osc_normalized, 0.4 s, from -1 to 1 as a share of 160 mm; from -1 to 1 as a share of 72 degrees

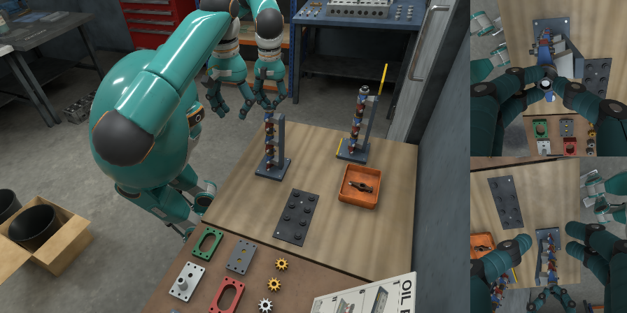R 328 -255 378, 0 0 -100, -91 41 0, 33, tips 0 -26 145, 12 25 147, -12 25 147. L 413 -72 279, -1 0 -100, 89 -45 -1, 6, tips 0 12 145, 12 -12 146, -12 -11 146. Base. Camera 431 -844 780, -14 72 -68, 99 9 -10

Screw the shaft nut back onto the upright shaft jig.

[0.000, 0.000, 0.000, 0.000, 0.000, 0.000, 0.47, 0.000, 0.000, 0.000, 0.000, 0.000, 0.000, 0.000, 0.000, 0.000, -0.009, -0.007, 0.000, -0.010, -0.002, -0.659, 1.00, 0.000, 0.000, 0.000, 0.000, 0.000, 0.000, 0.000, 0.000, 0.000, 0.000, 0.000, 0.000]
